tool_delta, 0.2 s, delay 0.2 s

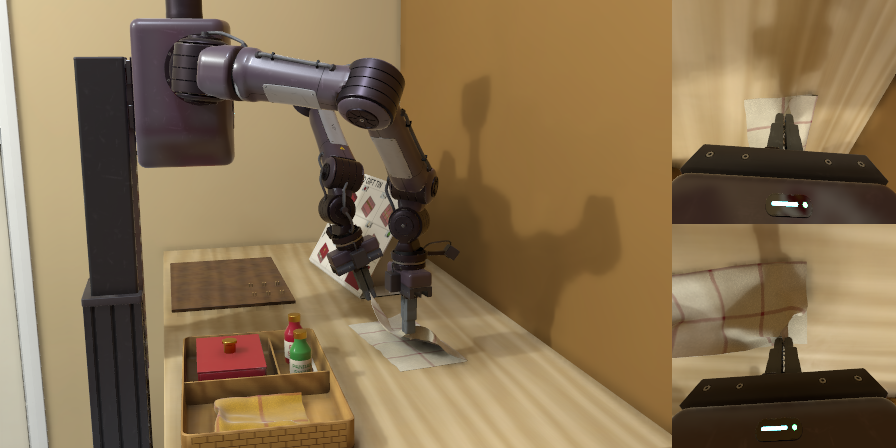R 136 501 1447, 0 100 0, 32 0 -95, 2. L 69 501 1673, 34 94 5, 89 -34 30, 2. Base. Camera 573, 0 20 98, 100 1 0

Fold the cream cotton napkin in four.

R489500511500500498502 L501486507497500499502 B500500500
